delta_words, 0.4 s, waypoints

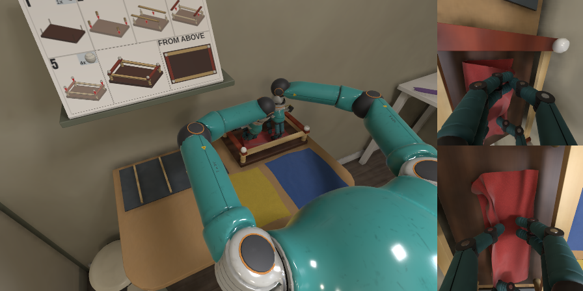R 228 667 766, 1 100 1, 41 0 -91, 18, tips 0 -18 145, 12 17 146, -12 17 146. L 103 640 736, -18 88 43, -37 -47 81, 0, tips 0 7 146, 12 -3 147, -12 -4 148. Base. Camera 719, -2 69 72, 100 3 0

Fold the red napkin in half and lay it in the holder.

R right 0 open 1t500500500i500501501m500501501 L left 4 down 1 away 8 tipaway 6 tipleft 3t500488495i500509495m500511495 B500500500
